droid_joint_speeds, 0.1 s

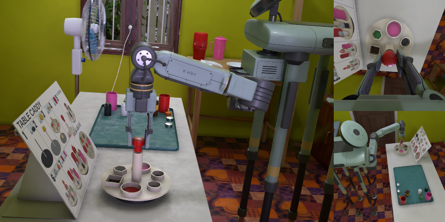R joints -87 106 77 78 77 105 90, 621 405 974, 0 0 -100, -100 -7 0, 36. Torso joints 591. Base. Camera 606 1415 1401, -6 -95 -31, -100 4 7

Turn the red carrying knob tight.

[0.02, -0.06, -0.08, 0.04, 0.13, 0.06, 2.03, 0.99, -0.003, 0.000, 0.000, 0.00]
